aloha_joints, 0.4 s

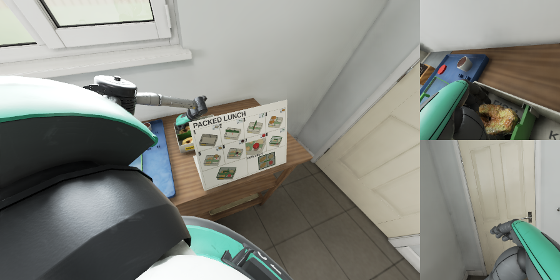R joints -11 124 37 137 53 -59 143, 472 -161 1376, 67 44 -60, 69 -65 30, 96, tips 15 -12 123, 21 106 124, 4 106 125, -13 107 122, -28 104 102. L joints 64 62 -93 73 -124 86 -45, 417 531 890, 0 1 -100, 39 -92 -1, 38, tips 14 -10 125, 15 -81 125, 6 -45 63, -10 -43 57, -22 -41 52. Torso joints 397. Base. Head 40 48. Camera 66 51 1454, 50 43 -75, 64 -77 -1
[1.116, 1.077, -1.628, 1.279, -2.172, 1.494, -0.784, 0.39, 0.014, -0.010, 0.125, 0.015, -0.081, 0.125, 0.006, -0.045, 0.063, -0.010, -0.043, 0.057, -0.022, -0.041, 0.052, -0.195, 2.169, 0.646, 2.391, 0.917, -1.034, 2.500, 1.00, 0.015, -0.012, 0.123, 0.021, 0.106, 0.124, 0.004, 0.106, 0.125, -0.013, 0.107, 0.122, -0.028, 0.104, 0.102, 0.397, 0.000, 0.000, 0.000, 0.699, 0.838]

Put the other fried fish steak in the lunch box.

[1.112, 1.073, -1.629, 1.272, -2.173, 1.488, -0.782, 0.24, 0.015, -0.014, 0.125, 0.015, -0.077, 0.125, 0.006, -0.045, 0.063, -0.011, -0.042, 0.056, -0.021, -0.041, 0.053, -0.196, 2.169, 0.646, 2.391, 0.917, -1.034, 2.500, 1.00, 0.015, -0.012, 0.123, 0.021, 0.106, 0.124, 0.004, 0.106, 0.125, -0.013, 0.107, 0.122, -0.028, 0.104, 0.102, 0.397, 0.000, 0.000, 0.000, 0.699, 0.838]
